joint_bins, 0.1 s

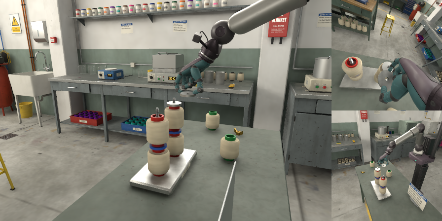R joints -34 38 -31 83 24 31 20, 662 152 281, -3 26 -96, 95 -30 -11, 30, tips 16 16 110, 16 77 109, 6 45 63, -10 43 56, -22 42 51. Torso joints 810. Base. Camera 399 922 456, 40 -88 -28, -91 -41 -1

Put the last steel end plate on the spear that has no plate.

129 136 131 113 127 134 127 41 128 128 128 128 128 128 128 128 128 128 128 128 128 128 128 128 128 128 128
